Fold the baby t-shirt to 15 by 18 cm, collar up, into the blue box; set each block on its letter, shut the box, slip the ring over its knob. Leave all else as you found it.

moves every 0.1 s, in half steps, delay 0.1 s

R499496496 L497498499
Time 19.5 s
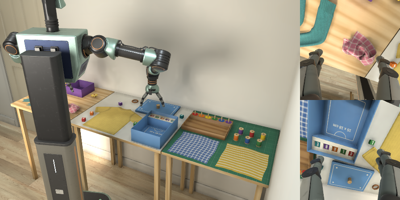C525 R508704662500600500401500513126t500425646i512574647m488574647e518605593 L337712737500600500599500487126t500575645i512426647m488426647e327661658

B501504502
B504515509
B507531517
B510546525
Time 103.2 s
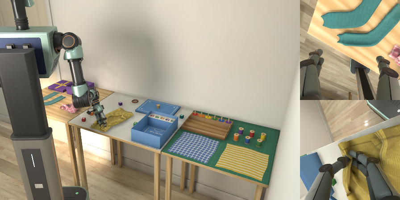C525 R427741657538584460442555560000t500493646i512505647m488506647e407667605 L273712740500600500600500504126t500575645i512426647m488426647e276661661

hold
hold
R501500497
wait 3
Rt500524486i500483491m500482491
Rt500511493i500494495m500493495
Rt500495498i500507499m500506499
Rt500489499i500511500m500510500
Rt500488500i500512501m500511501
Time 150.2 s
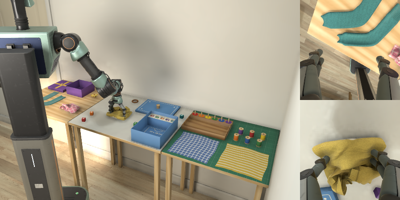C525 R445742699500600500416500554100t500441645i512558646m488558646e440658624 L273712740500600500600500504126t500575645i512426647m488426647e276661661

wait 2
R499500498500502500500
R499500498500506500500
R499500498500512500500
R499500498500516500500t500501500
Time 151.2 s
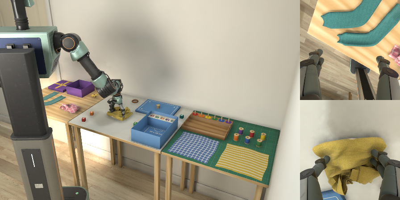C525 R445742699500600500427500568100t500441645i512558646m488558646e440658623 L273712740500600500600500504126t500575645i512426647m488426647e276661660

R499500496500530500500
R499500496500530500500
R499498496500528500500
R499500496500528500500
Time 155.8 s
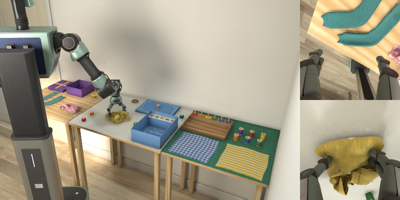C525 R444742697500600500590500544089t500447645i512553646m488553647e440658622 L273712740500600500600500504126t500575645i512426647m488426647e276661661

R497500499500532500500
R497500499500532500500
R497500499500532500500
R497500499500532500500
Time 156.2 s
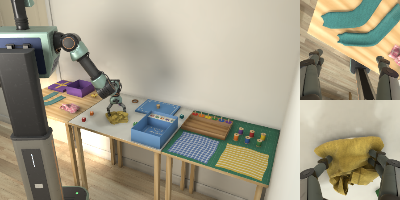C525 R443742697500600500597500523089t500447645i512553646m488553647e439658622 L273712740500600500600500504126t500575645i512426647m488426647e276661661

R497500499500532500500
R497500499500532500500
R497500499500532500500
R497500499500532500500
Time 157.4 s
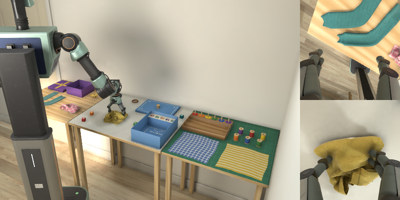C525 R443742697500600500593500463089t500447645i512553646m488553647e439658622 L273712740500600500600500504126t500575645i512426647m488426647e276661661

R499500498500514500500
R499500498500510500500
hold
hold
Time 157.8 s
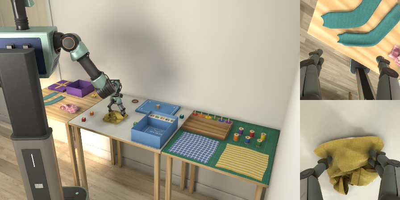C525 R443742697500600500589500455089t500447645i512553646m488553647e439658622 L273712740500600500600500504126t500575645i512426647m488426647e276661661

hold
hold
R497466499 L499498498500516500500t500498500i500502500m500502500
R499434498 L499496498500530500500t500490500i500510500m500510500
R502422499 L499494498500538500500t500488500i500512500m500512500
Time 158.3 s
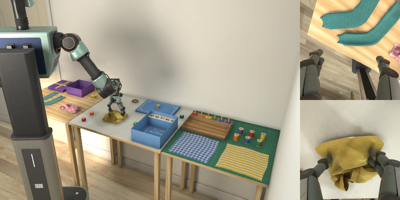C525 R443738697500600500589500455089t500447645i512553646m488553647e440658621 L273712740500600500600500497126t500574646i512428647m488428647e276661661

R499434498500498500500t500495500i500503500m500504499 L499494498500538500500t500489500i500511500m500511500
R500448500500484500500t500494500i500505500m500506499 L499494498500538500500t500492500i500511500m500511500
R499464498500470500500 L499494498500538500500t500494500i500511500m500511500
R499474498500462500500t500497500m500503500 L499496498500538500500t500495500i500511500m500511500
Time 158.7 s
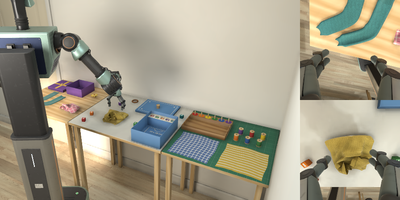C525 R443727698500600500591500459095t500444646i512556647m488555647e449651620 L273711740500600500596500473103t500561646i512441647m488441647e276661661

R500476500500460500500 L499496498500538500500t500494500i500511500m500511500
R504476501500460500500 L499494498500538500500t500493500i500511500m500511500
R504478501500462500500 L499494498502536499500t500492500i500511500m500511500
R504482499500460500500 L502494499502538499500t500491500i500512500m500512500
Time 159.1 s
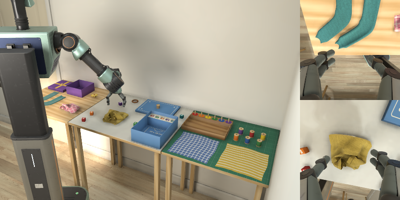C525 R444721698500600500599500488100t500441646i512558647m488559647e452648620 L273710740499600500584500446079t500552646i512456647m488456647e276661661

R502484499500460500500 L499496498500538500500t500491500i500512500m500512500
R502484499500460500500 L500496500499538498500t500491500i500505500m500505500
R504484501500460500500 L499496498499538498500t500492500i500505500m500505500
R504486501500460500500 L499496498500538500500t500489500i500504500m500504500
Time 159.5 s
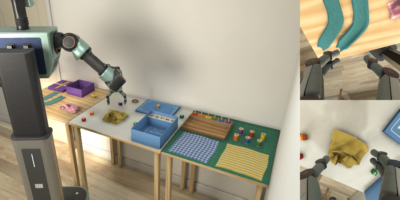C525 R445718698500600500599500517100t500441646i512558647m488559647e454646620 L274710740500600500566500425058t500542646i512467647m488467647e276661661

R504488499500460500500 L502494499500536500500t500498499i500503499m500503499
R506488498500460500500 L502494499500536500500t500490498i500510498m500510498
R506490498500460500500 L502494499500538500500t500497500i500501500m500501500
R504490499501460502500 L499496498500538500500t500489498i500506499m500506499
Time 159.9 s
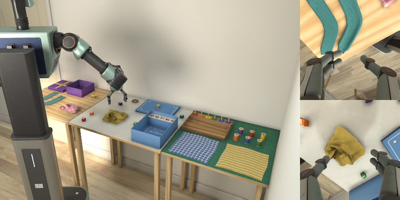C525 R446716698500600500589500545100t500441646i512558647m488559647e457643621 L274709740500600500544500410042t500532645i512474646m488474646e277660661

R502490499500460500500 L499496498500538500500t500499501i500496501m500496501
R502490499500462500500 L499496498500536500500
R502490499500460500500 L502494499500538500500t500503501
R503490497500460500500 L502494499500538500500t500501500
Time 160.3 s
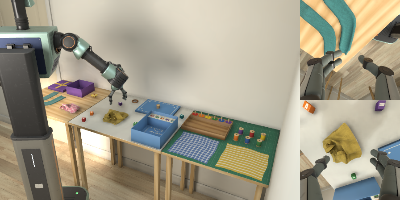C525 R446715699500600500576500565100t500441646i512558647m488559647e458642621 L275708740500600500522500402040t500529645i512473647m488473647e277660661

R503490497500462500500 L502496499502536499500
R503490497500460500500 L502496499502538499500
R502492499500460500500 L501496497500538500500
R502492499500460500500 L502494499500538500500
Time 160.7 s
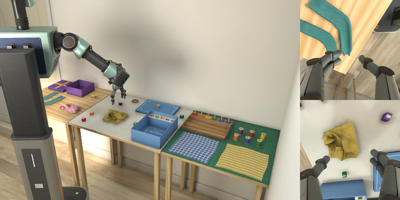C525 R448713699500600500551500586100t500441646i512558647m488559647e460639621 L275708741500600500491500400043t500530646i512471647m488471647e278660661

R504492499500460500500 L502494499500538500500
R503490497500460500500 L504494499500538500500
R503492497500460500500 L504496499500536500500
R503492497500460500500 L504496499499538498500
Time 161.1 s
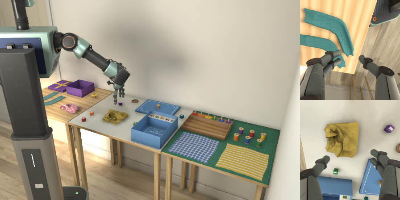C525 R448712699500600500525500597100t500441646i512558647m488559647e461638622 L276707741500600500465500406043t500530646i512471647m488471647e278660662

R503492497500460500500 L504494499500538500500
R503492497500462500500 L504494499500536500500
R503492497501460502500 L504496499500538500500
R503494497501460502500 L504496499500538500500
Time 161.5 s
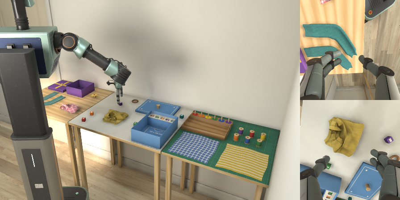C525 R449711699500600500496500600100t500441646i512558647m488559647e463636622 L277706741500600500441500419043t500530646i512471647m488471647e279660662

R503494497502460499500 L504494499500536500500
R503494497502462499500 L504494501500536500500
R503494497500462500500 L504496501500538500500
R504494499500460500500 L506496498500538500500
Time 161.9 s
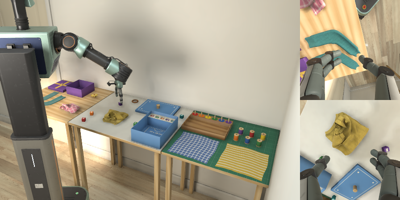C525 R450710698500600500468500595100t500441646i512558647m488559647e464633622 L279705742500600500422500438043t500530646i512471647m488471647e280659663

R502494499500460500500 L506496498500536500500
R503494497500460500500 L508496499500538500500
R503494497500460500500 L506496500500538500500
R503496497503460501500 L506496500500538500500
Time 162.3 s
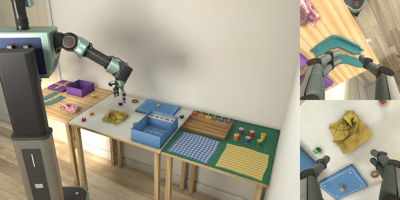C525 R451709698500600500443500582100t500441646i512558647m488559647e465632622 L280705742500600500408499461043t500530646i512471647m488471647e282659663

R503496497504460501500 L506496498500538500500
R503496497505462502500 L506496498499536498500
R503496497506462504500 L506496498501538497500
R506496498506460504500 L506496500501538497500
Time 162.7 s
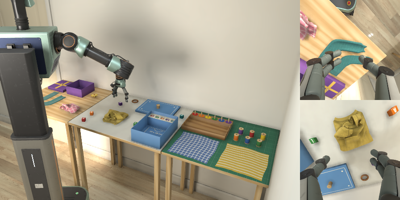C525 R452709698498600502422497562100t500441646i512558647m488559647e467628622 L282704742500600499401500487043t500530646i512471647m488471647e283659663

R506496498506460504500 L506496500503538497500
R504496499506460506500 L506496500502538495500
R503496497506462506500 L506498500502536493500
R503496497508462504500 L506496500502536493500
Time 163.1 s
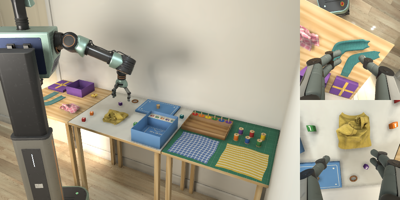C525 R453709699493600505408491538100t500441646i512558647m488559647e470622622 L284704742503600501401503515043t500530646i512471647m488471647e283659663

R505496496508462504500 L504496501502536495500
R505496496506460504500 L506496500504538494500
R506494498506460504500 L507498502504538494500
R503496497506462506500 L508498499502536493500
